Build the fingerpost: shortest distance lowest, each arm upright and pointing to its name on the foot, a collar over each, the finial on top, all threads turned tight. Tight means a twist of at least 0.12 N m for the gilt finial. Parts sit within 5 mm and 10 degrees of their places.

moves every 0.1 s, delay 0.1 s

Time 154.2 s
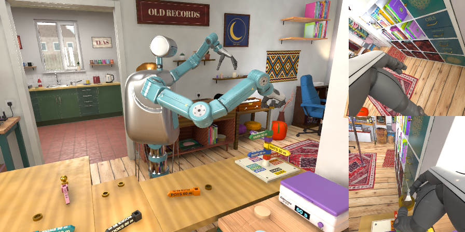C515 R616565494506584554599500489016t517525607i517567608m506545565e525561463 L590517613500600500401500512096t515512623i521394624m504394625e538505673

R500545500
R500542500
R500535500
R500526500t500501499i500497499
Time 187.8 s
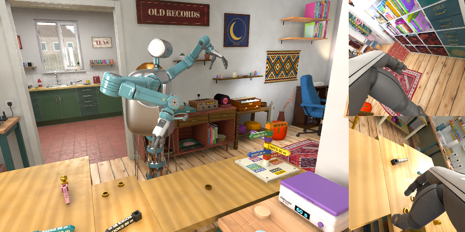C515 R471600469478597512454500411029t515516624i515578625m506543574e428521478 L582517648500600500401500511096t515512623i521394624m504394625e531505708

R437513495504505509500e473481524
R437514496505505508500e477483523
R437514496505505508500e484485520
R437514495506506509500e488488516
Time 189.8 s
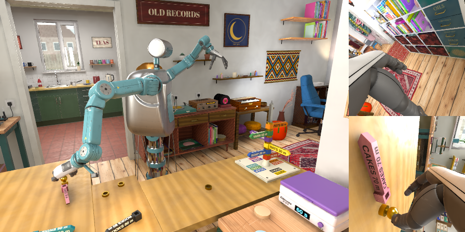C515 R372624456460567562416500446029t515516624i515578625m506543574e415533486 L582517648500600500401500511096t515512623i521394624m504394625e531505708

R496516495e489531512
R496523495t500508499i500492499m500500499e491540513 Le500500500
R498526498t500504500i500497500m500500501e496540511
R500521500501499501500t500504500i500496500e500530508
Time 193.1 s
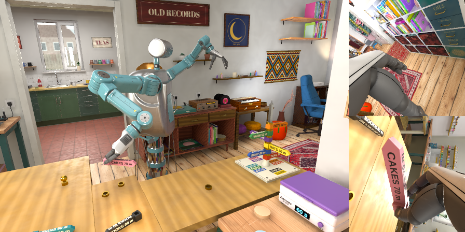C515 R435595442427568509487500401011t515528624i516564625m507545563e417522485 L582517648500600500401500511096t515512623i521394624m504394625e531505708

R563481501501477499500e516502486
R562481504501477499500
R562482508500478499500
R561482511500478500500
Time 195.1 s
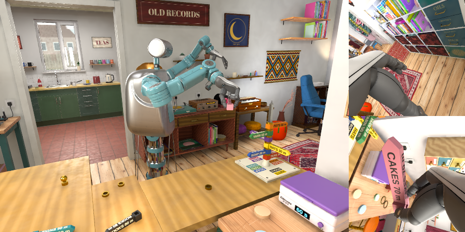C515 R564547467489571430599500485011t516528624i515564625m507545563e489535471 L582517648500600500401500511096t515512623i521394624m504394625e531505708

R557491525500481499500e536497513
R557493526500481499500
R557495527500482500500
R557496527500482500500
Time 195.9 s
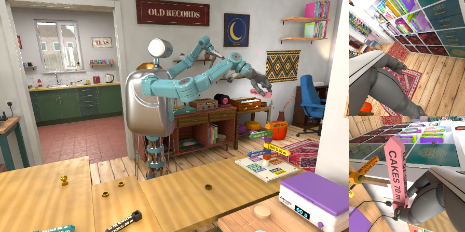C515 R611541491524572435594500535011t516529624i515564625m507545563e517533489 L582517648500600500401500511096t515512623i521394624m504394625e531505708

R511500505500496499500
hold
hold
R499500499
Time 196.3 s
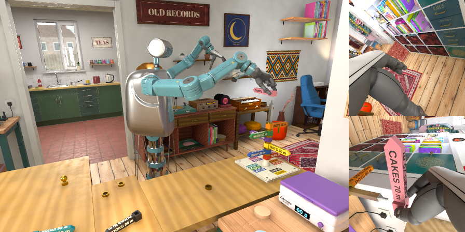C515 R615541494528572436592499540011t516529624i515564625m507545563e519533490 L582517648500600500401500511096t515512623i521394624m504394625e531505708

hold
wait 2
R499500499
Rt500519494i503481494
hold
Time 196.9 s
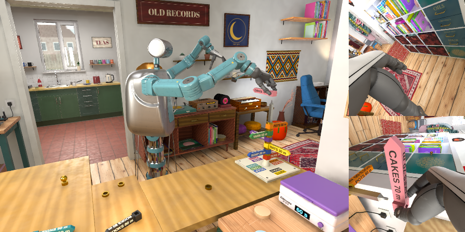C515 R615541493528572437592499540011t516529624i515564625m507545563e518533490 L582517648500600500401500511096t515512623i521394624m504394625e531505708

hold
R501501501499499501500
R501502502498499501500
R501503503497498501500
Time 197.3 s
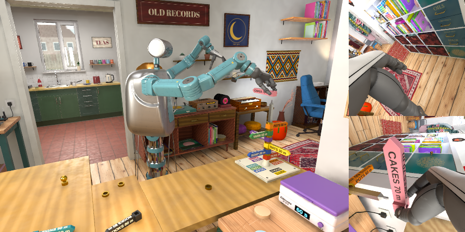C515 R615541493528571436591500541011t515529624i515564626m507545563e519533490 L582517648500600500401500511096t515512623i521394624m504394625e531505708

R501506503497497501500
R501513502498498501500
R500520501
R500521500e496507496
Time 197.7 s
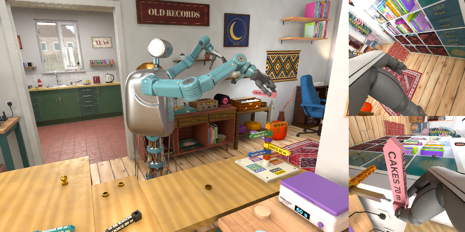C515 R615545494529569434590503543011t515529624i515564626m507545563e518535490 L582517648500600500401500511096t515512623i521394624m504394625e531505708

R500519500e496505496
R500518500
R500520500
R500528500
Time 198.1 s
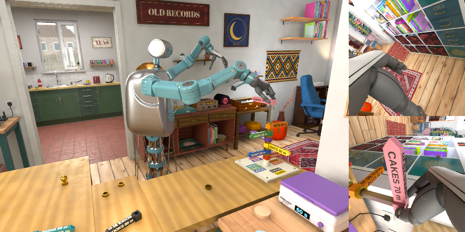C515 R615554494529569434590503543011t515529624i515564626m507545563e517538488 L582517648500600500401500511096t515512623i521394624m504394625e531505708

R500536500
R500538500
R500534500t501514496i502485495
R499525500t501505499i501495499
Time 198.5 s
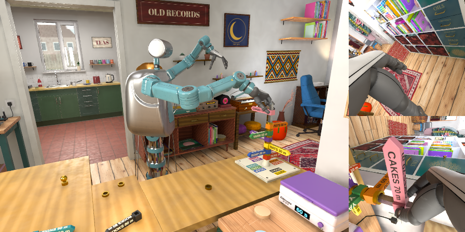C515 R615568494529569434590503543011t515529624i515564626m507545563e515545488 L582517648500600500401500511096t515512623i521394624m504394625e531505708

R499515500t500499500i500501500
R500507500t500499500i500501500
Rt500498500i500502500
Rt500498500i500502500
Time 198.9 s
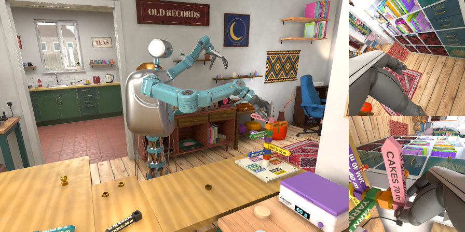C515 R615574494529569434590503543014t515527624i515566626m507545563e514547487 L582517648500600500401500511096t515512623i521394624m504394625e531505708

Rt500495500i500505500m500500502
Rm500499506
Rt500498500m500498507
Rm500500505
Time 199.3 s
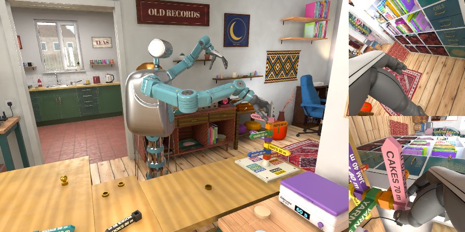C515 R615574494529569434590503543020t515523624i515571626m507544567e514547487 L582517648500600500401500511096t515512623i521394624m504394625e531505708

Rt500497501i500505501
Rt500486502i500516501m500501501
Rt500474501i500527500m499500502
Rt500471498i500528497m499500504
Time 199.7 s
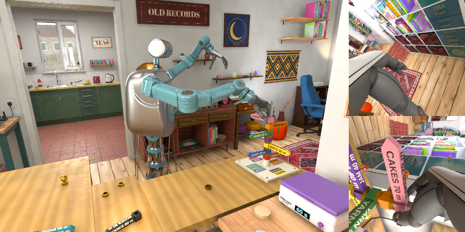C515 R615574494529569434590503543032t515515626i515581627m507544570e514547487 L582517648500600500401500511096t515512623i521394624m504394625e531505708

Rt500477497i500520497
hold
hold
hold
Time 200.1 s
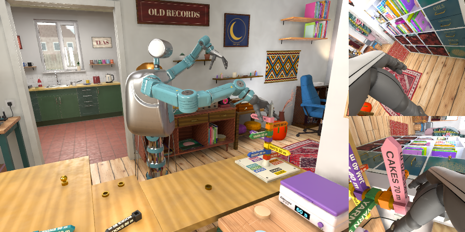C515 R615574494529569434590503543071t515489623i515604624m506544574e514547487 L582517648500600500401500511096t515512623i521394624m504394625e531505708

hold
hold
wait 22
Re501508503
Re502517506
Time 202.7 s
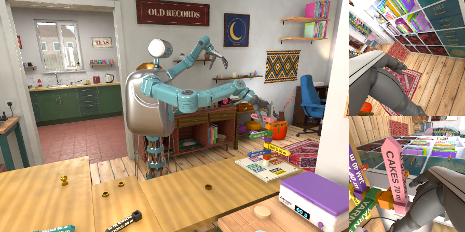C515 R615574494529570434590503543072t515488623i515606623m506544574e514548488 L582517648500600500401500511096t515512623i521394624m504394625e531505708

Re502519507
Re503520509
Re503521510
R500500500e504521512
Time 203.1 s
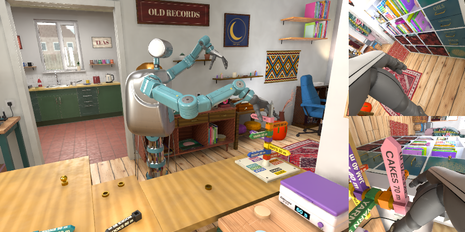C515 R615574494529570435590503543072t515488623i515606623m506544574e515557492 L582517648500600500401500511096t515512623i521394624m504394625e531505708

R500499501499500500500t500506501i500494502e504519513
R498497505t500512501i500486502e503512509
R494493511t500515501i500482497e502505504
R489487518t500513496i500486494
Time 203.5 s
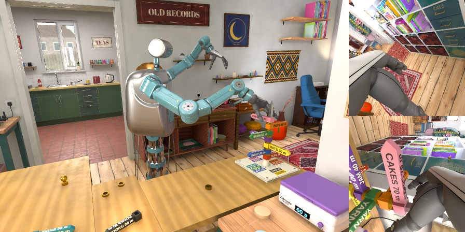C515 R614573496529569434590503543055t515498624i515592625m506544574e516563495 L582517648500600500401500511096t515512623i521394624m504394625e531505708

R484483523501502500500t500512491i500489487
R471483517504506502500t501513483i501490486
R458486506508511503500i500496493e489496488
R448493493511515504500t500504491i501497494e480496481
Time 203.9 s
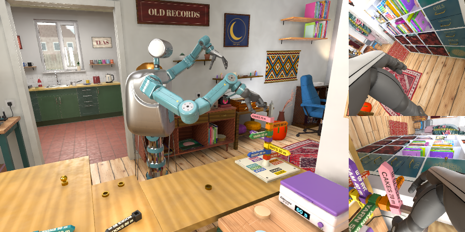C515 R602566503523573436593503536032t516515610i516578610m506544574e514562493 L582517648500600500401500511096t515512623i521394624m504394625e531505708

R443497485513518504500t499500500i500501500
R441501481514519503500t500503501i501496498m500500499
R441505479514519502500t500501500i500501500m500499500
R441509479514519501500t500504498i500496499m500500499
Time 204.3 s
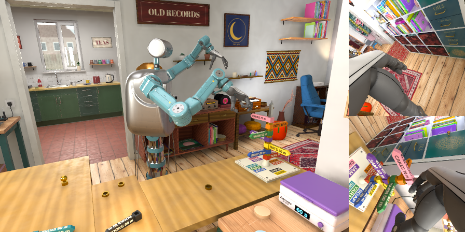C515 R577566495504585448599502511029t516517609i516577609m506544574e501563483 L582517648500600500401500511096t515512623i521394624m504394625e531505708

R441513480513519501500t500507497i501494498m501500497e448496476
R446515483512517500500t500510497i501490497m501500497
R453515486510515499500t500498499i500502499m500500501
R458516488509513499500i499505501e450493490
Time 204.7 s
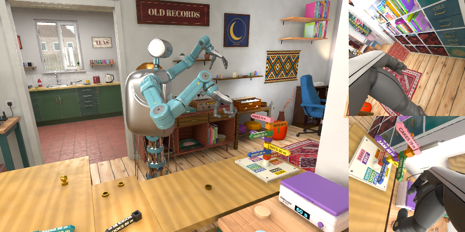C515 R554573487494593464599501487018t516524606i517570606m507544571e479561473 L582517648500600500401500511096t515512623i521394624m504394625e531505708

R461516489508511499500e455505498
R463516490508511499500e462521507
R461518489507512498500i500501500e465534517
R454521486508514497500e458540526
